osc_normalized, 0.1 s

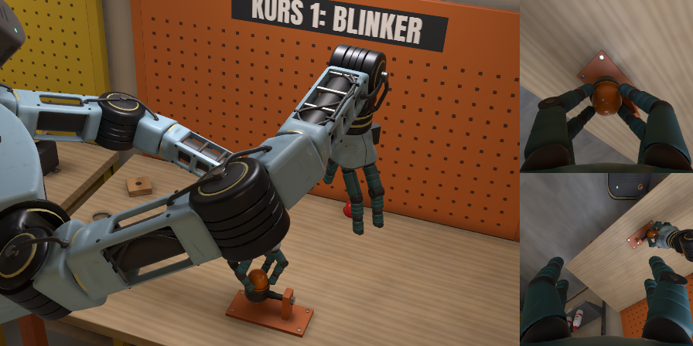R 536 -240 429, 0 0 -100, 0 100 0, 112, tips 19 -66 131, 19 66 131, -19 66 131, -19 -66 131. L 526 -6 95, 1 0 -100, 100 -9 1, 32, tips 19 25 131, 19 -24 131, -19 -24 131, -19 24 131. Base. Camera -45 -951 1067, 43 72 -55, 86 -50 2

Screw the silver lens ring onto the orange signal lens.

[0.000, 0.000, 0.000, 0.000, 0.000, 0.000, -1.00, 0.000, 0.000, 0.000, 0.000, 0.000, 0.000, 0.000, 0.000, 0.000, 0.000, 0.000, 0.000, 0.000, 0.000, 0.000, 0.000, 0.000, 0.000, 0.31, 0.000, 0.000, 0.000, 0.000, 0.000, 0.000, 0.000, 0.000, 0.000, 0.000, 0.000, 0.000, 0.000, 0.000, 0.000]
